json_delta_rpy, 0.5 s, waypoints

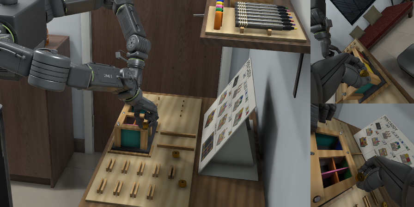R 531 -90 118, -2 -1 -100, 83 56 -2, 17, tips 10 25 104, 20 56 105, 4 54 104, -8 34 48, -18 34 44. L 443 92 117, 0 2 -100, 4 100 2, 17, tips 17 -24 104, 21 -53 105, 5 -54 106, -8 -34 48, -18 -34 44. Base. Camera 726 -1442 868, -11 89 -44, 99 14 4

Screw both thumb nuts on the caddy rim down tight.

{"right": {"position": {"x": 1.1, "y": 1.7, "z": 1.4}, "rotation": {"roll": 0.3, "pitch": -0.7, "yaw": -51.1}, "grip": 0.22, "thumb": {"thumb_x": -0.2, "thumb_y": -0.7, "thumb_z": 0.2}, "index": {"index_x": 0.2, "index_y": 1.1, "index_z": 0.1}, "middle": {"middle_x": -0.3, "middle_y": 1.1, "middle_z": -0.1}, "ring": {"ring_x": -0.1, "ring_y": 0.3, "ring_z": -0.3}, "little": {"little_x": 0.2, "little_y": 0.1, "little_z": -0.1}}, "left": {"position": {"x": 1.5, "y": 0.2, "z": 2.6}, "rotation": {"roll": -1.1, "pitch": -0.1, "yaw": -54.9}, "grip": 0.23, "thumb": {"thumb_x": 0.1, "thumb_y": 0.9, "thumb_z": 0.0}, "index": {"index_x": 0.9, "index_y": -0.9, "index_z": 0.1}, "middle": {"middle_x": 0.0, "middle_y": -1.7, "middle_z": 0.0}, "ring": {"ring_x": -0.1, "ring_y": -0.3, "ring_z": -0.3}, "little": {"little_x": -0.1, "little_y": 0.2, "little_z": -0.2}}, "base": {"forward": -0.2, "left": -0.2, "turn_left": 0.0}}
